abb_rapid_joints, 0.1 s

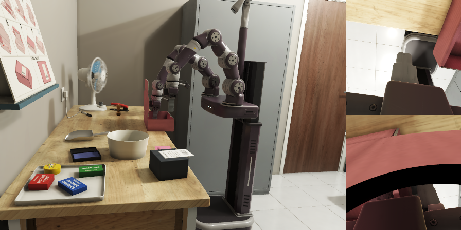R joints -15 42 10 99 -3 25 20, 478 -85 888, 7 -1 -100, -4 -100 0, 36. L joints 8 20 13 103 0 43 -10, 441 242 1011, 1 0 -100, -3 -100 0, 0. Torso joints 720. Base. Camera 756 1656 1281, -22 -95 -20, -97 22 6
T_ROB_R: MoveAbsJ [-14.7,41.8,10.3,98.9,-3.2,25.2,19.6], vmax, fine, tool0;
T_ROB_R: g_MoveTo 36.0;
T_ROB_L: MoveAbsJ [8.0,19.7,13.1,103.4,0.1,43.3,-9.7], vmax, fine, tool0;
T_ROB_L: g_MoveTo 0.0;
Set_torso [719.9];
Set_base [0.0,0.0,0.0];

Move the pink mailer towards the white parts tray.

T_ROB_R: MoveAbsJ [-14.7,41.9,10.3,98.8,-3.2,25.4,19.6], vmax, fine, tool0;
T_ROB_R: g_MoveTo 0.0;
T_ROB_L: g_MoveTo 0.1;
